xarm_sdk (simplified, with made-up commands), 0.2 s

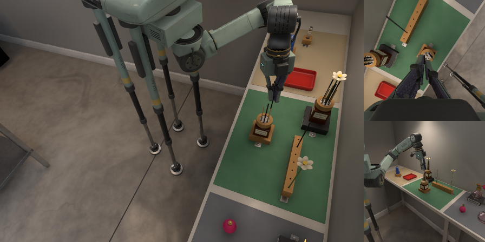R 619 -20 218, 17 -14 -97, -65 -76 0, 2. Base. Camera 830 -571 868, -47 36 -81, 73 68 -12
arm.set_servo_cartesian([619.2, -19.6, 218.4, -179.9, -12.9, -40.7])
arm.set_gripper_position(17)
base.move(0.0, 0.0, 0.0)

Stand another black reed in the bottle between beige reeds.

arm.set_servo_cartesian([619.2, -19.6, 199.4, -179.9, -12.9, -40.7])
arm.set_gripper_position(0)
base.move(-0.1, -0.1, 0.0)
